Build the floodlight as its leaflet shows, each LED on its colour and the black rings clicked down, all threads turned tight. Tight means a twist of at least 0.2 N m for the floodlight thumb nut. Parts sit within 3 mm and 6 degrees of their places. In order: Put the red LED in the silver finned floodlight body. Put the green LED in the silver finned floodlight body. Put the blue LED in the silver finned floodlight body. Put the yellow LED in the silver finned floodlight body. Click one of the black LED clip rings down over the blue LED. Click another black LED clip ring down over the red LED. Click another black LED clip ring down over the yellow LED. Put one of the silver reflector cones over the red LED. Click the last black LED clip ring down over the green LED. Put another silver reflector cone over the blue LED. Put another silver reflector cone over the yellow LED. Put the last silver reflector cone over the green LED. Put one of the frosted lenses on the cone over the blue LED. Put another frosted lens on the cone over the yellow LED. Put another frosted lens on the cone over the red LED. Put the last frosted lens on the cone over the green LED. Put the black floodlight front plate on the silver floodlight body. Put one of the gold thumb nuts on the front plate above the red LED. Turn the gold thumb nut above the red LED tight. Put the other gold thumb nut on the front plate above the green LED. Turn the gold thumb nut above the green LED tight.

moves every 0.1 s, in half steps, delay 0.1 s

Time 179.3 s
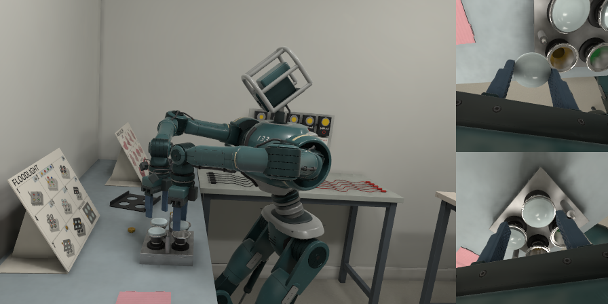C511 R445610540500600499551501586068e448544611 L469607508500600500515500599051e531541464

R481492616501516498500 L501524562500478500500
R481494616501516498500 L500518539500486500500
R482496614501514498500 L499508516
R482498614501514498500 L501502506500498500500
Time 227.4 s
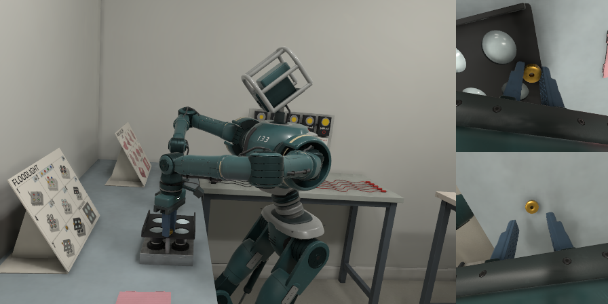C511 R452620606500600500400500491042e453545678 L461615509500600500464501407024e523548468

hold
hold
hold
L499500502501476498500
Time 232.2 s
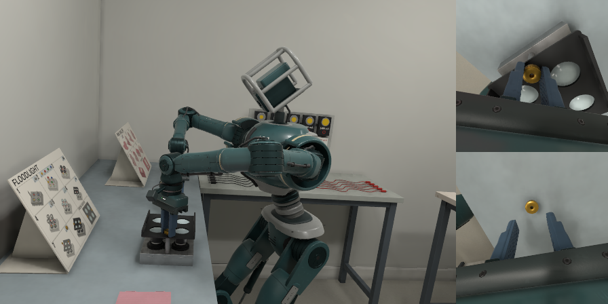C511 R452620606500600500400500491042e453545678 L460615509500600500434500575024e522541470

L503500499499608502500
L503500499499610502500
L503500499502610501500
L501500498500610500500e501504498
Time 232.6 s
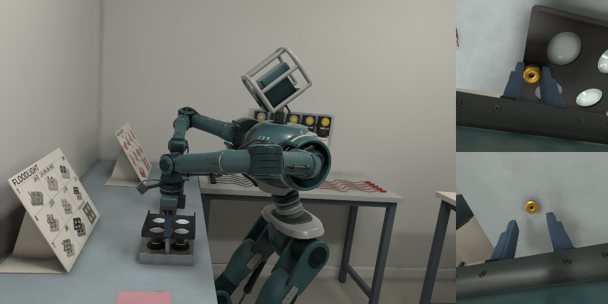C511 R452620606500600500400500491042e453545678 L460615509500600500507500600024e522543469

L502500497500608500500
L502500497500608500500
L502500497500610500500
L502500497499610502500e501504498
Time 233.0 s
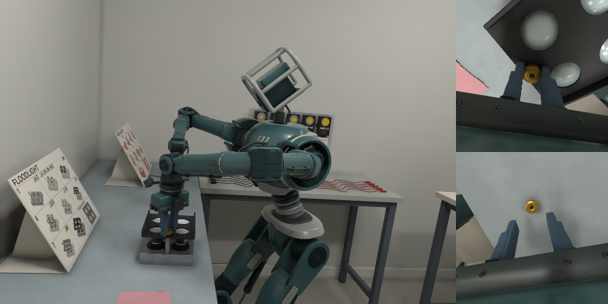C511 R452620606500600500400500491042e453545678 L461615509500600500575500566023e522544469

L501500496501608503500
L501500496502608501500
L501500496500608500500e500502500
L501500496499608502500
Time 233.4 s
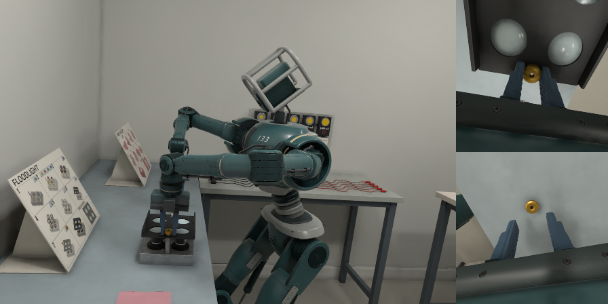C511 R452620606500600500400500491042e453545678 L461615509500600501600500494024e522546469

L501500496499610502500
L501500496499610502500
L498500496499608502500e500500500
L498500496501608503500
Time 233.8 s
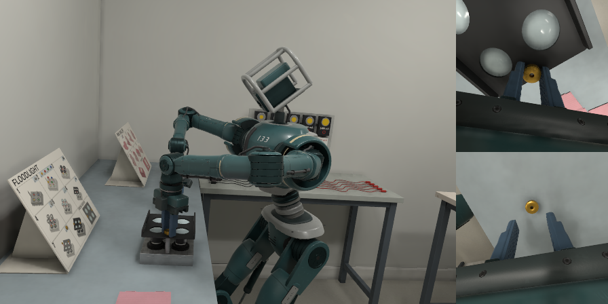C511 R452620606500600500400500491042e453545678 L461615509500600500566500425023e522547468

L498500496501610503500
L498500496501610503500
L499500497499608502500e500500500
L498500499499584502500
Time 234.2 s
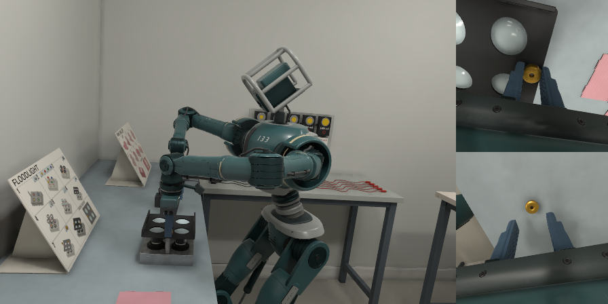C511 R452620606500600500400500491042e453545678 L461615509500600501493501400024e523548468

L498500499499544502500
hold
hold
L498500499500500500508
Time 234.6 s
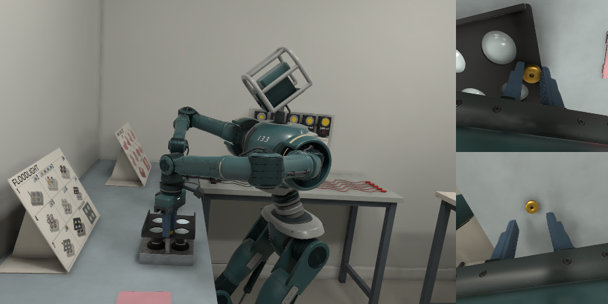C511 R452620606500600500400500491042e453545678 L461615509500600500465500406023e522548468

hold
hold
hold
L500500500500492500500
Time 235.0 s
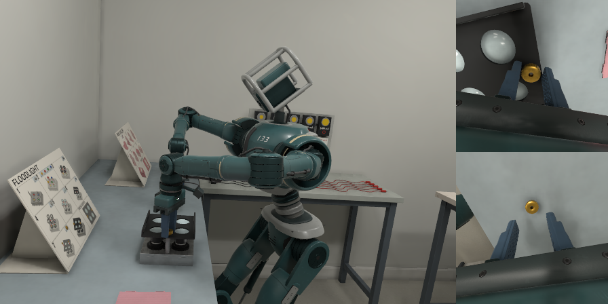C511 R452620606500600500400500491042e453545678 L461615509500600500465500406031e522548468

L500500500500456500500
L500500500500416500500
L500500500500396500500
L500500500501392498500e499492502
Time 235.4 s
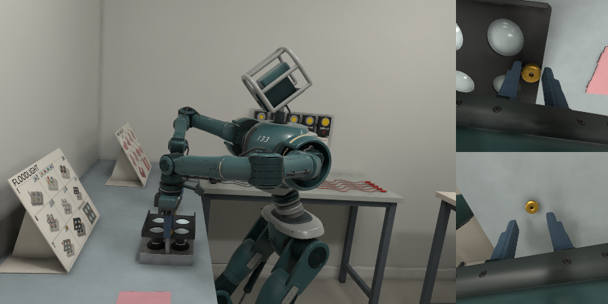C511 R452620606500600500400500491042e453545678 L461615509500600500504500400031e523548468

L500500500501390498500
L500500500498390499500
L500500500498392499500
L500500500501392498500
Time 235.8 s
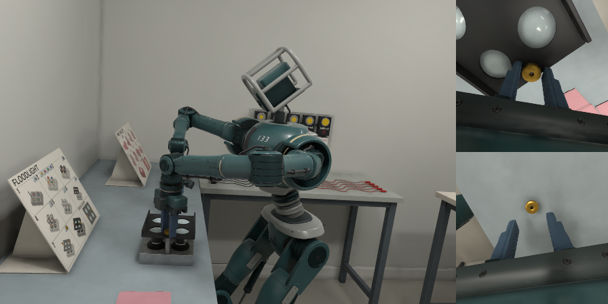C511 R452620606500600500400500491042e453545678 L461615509500600500573500432031e522547468

L500500500501390498500e499494502
L500500500501390498500
L500500500498390499500
L500500500498390499500e498490503
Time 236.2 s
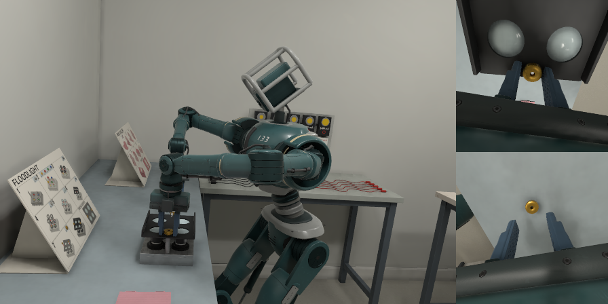C511 R452620606500600500400500491042e453545678 L461615509500600500600500504031e522546469

L500500500500390500500
L500498500500392500500
L501500498501392498500
L500500500501390498500
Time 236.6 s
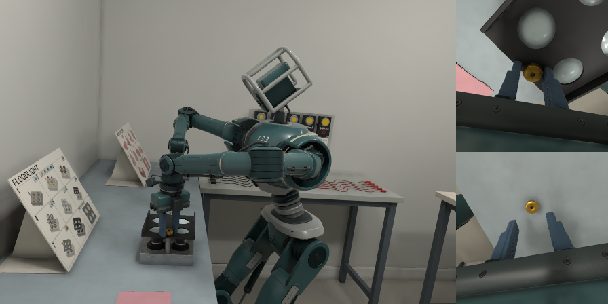C511 R452620606500600500400500491042e453545678 L461615509500600500568500573031e522544469

L500500500498390499500e498490503
L500500500498390499500
L500500500500392500500
L500502500501392498500e502490501
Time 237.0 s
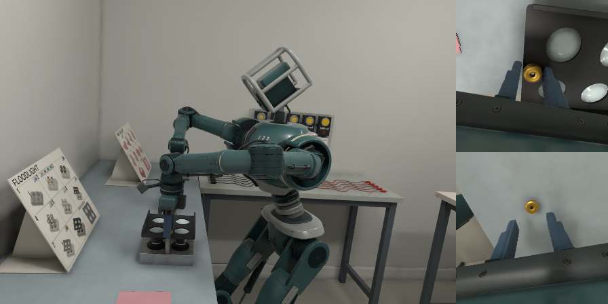C511 R452620606500600500400500491042e453545678 L461615509500600500496500600031e522543469

L500500500501390498500
L500498500499390497500
L500500500498390499500
L500502500498392499500
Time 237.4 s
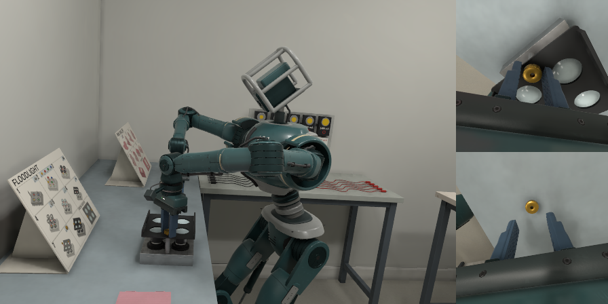C511 R452620606500600500400500491042e453545678 L461615509500600500427500568031e522541470

L500500500500392500500e501488503
L500498500501390498500
L500500500501390498500
L499500502500398500500
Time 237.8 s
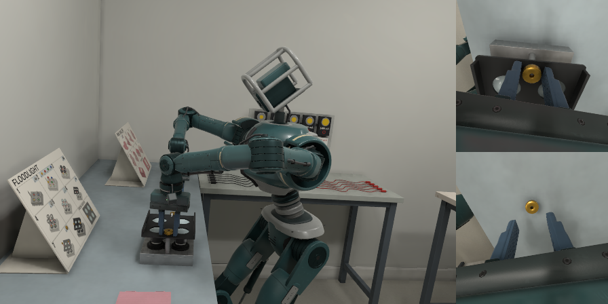C511 R452620606500600500400500491042e453545678 L461615509500600500400500496031e522539470

L500500500500434500500
hold
hold
L500500500500500500490
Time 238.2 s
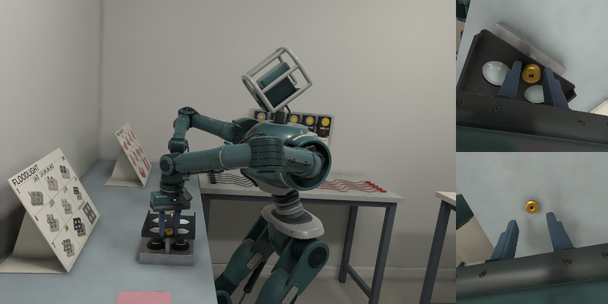C511 R452620606500600500400500491042e453545678 L461615509500600500409500458031e522539470

hold
hold
hold
L500500500500508500500
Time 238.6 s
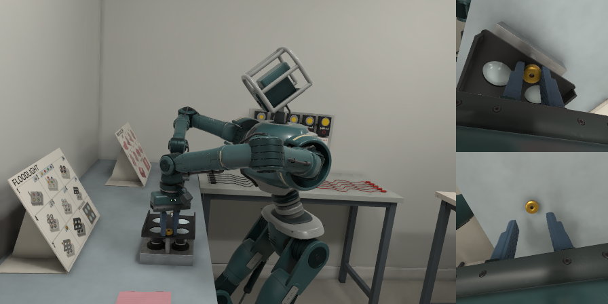C511 R452620606500600500400500491042e453545678 L461615509500600500409500458024e522539470

L500500500500544500497
L500500500500584500500e497504501
L500500500499606502500
L500500500499610502500
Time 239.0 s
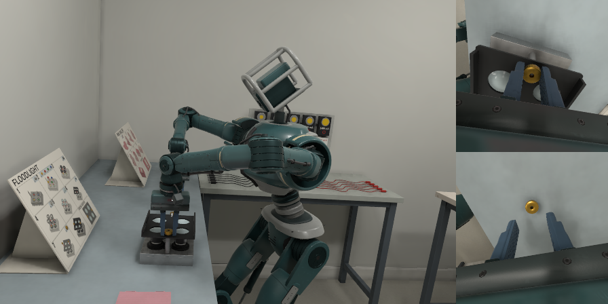C511 R452620606500600500400500491042e453545678 L461615509500600500400500496023e522539470

L500500500500608500500
L500500500502608501500
L500500500502610501500e501504498
L502500501499610502500
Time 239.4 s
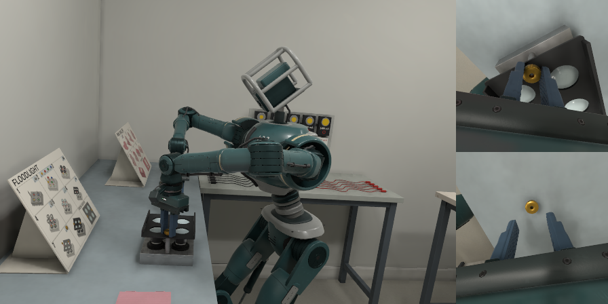C511 R452620606500600500400500491042e453545678 L461615509500600500426500568024e522542470

L503500499499610502500
L503500499502610501500
L503500499500610500500
L501500498500610500500e500502500
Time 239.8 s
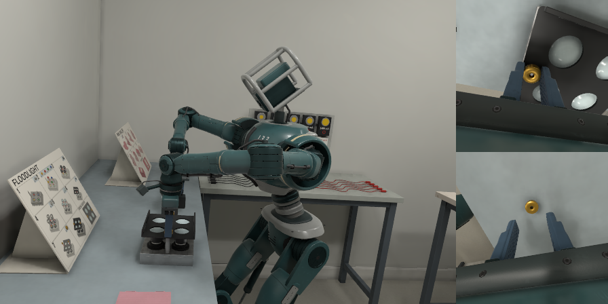C511 R452620606500600500400500491042e453545678 L460615509500600500497500600024e522543469

L501500498500608500500
L502500497502608501500
L502500497502610501500
L502500497499610502500e501504498
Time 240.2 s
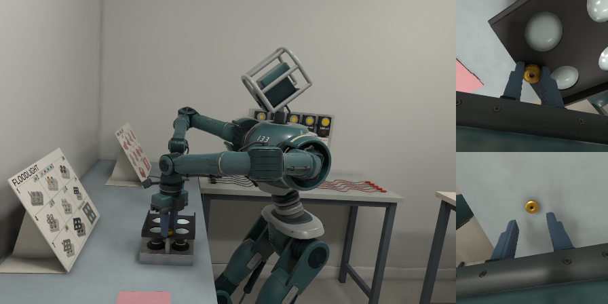C511 R452620606500600500400500491042e453545678 L461615509500600501568499573024e522544469

L501500496499608502500
L501500496499608502500
L501500496499608502500
L501500496499610502500e500500500
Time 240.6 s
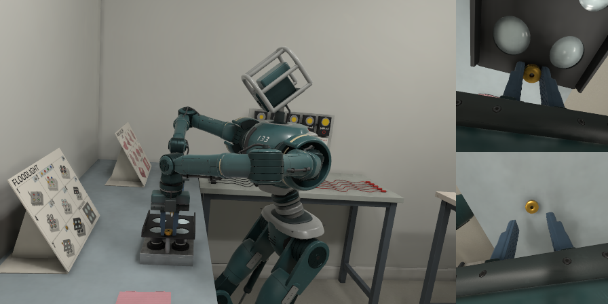C511 R452620606500600500400500491042e453545678 L461615509500600500600500503024e522546469

L501500496499610502500
L499500497499610502500
L498500496500608500500
L498500496500608500500
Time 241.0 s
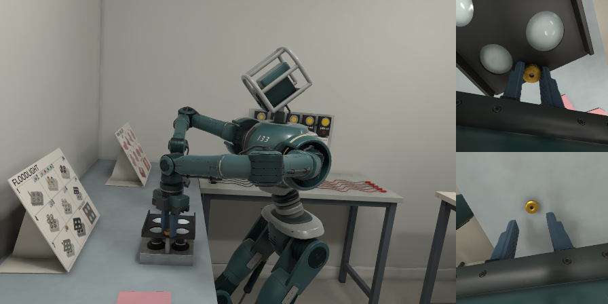C511 R452620606500600500400500491042e453545678 L461615509500600500573500432023e522547468

L498500496501610503500e500502500
L498500496501610503500
L497500498501608503500
L497500498501602503500
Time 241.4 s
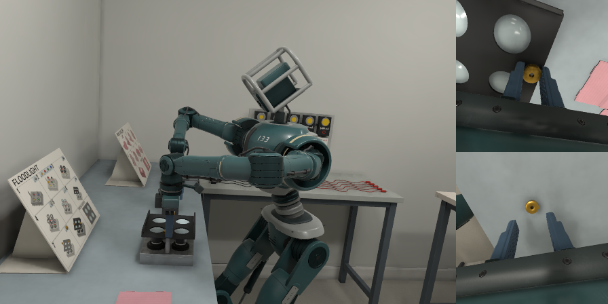C511 R452620606500600500400500491042e453545678 L461615509501600500503500400024e522548468

L498500499501566503500e500500500
hold
L498500499500504500500
hold
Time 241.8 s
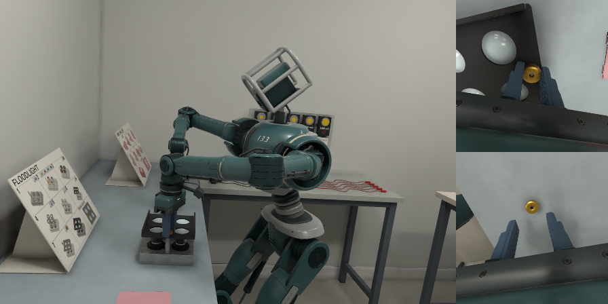C511 R452620606500600500400500491042e453545678 L461615509500600500465500406023e523548468

hold
L498500499499500502508
hold
hold
hold
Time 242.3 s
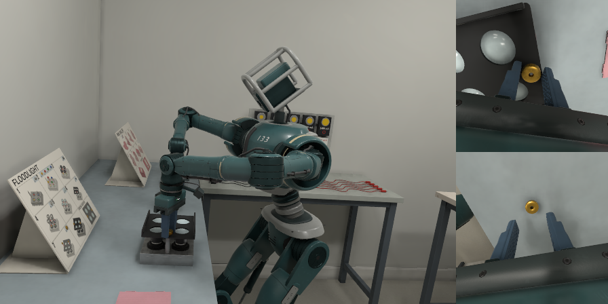C511 R452620606500600500400500491042e453545678 L461615509500600500465500406031e523548468

L500500500500492500500
L500500500501456498500
L500500500501416498500
L500500500500396500500
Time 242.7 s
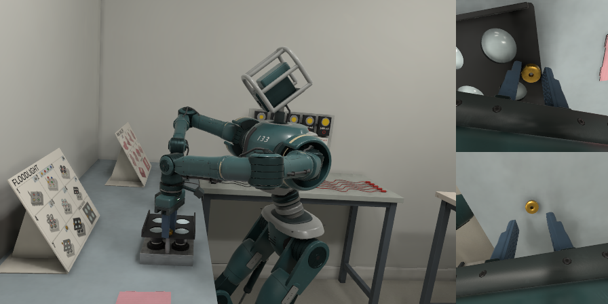C511 R452620606500600500400500491042e453545678 L461615509500600500476500403031e523548468

L500500500498392499500e499492502
L500500500499390497500
L499500502501390498500
L500500500500390500500e503492499
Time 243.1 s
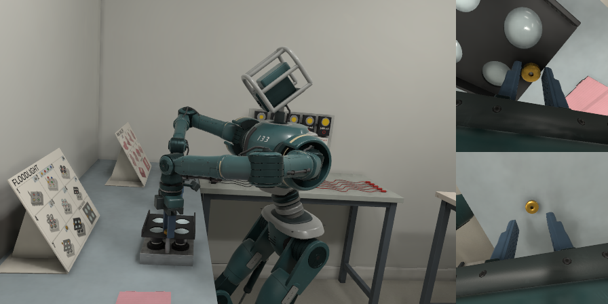C511 R452620606500600500400500491042e453545678 L461615509500600500550500414031e522547468

L500500500500390500500
L500500500500392500500
L500500500501392498500
L500500500499390497500
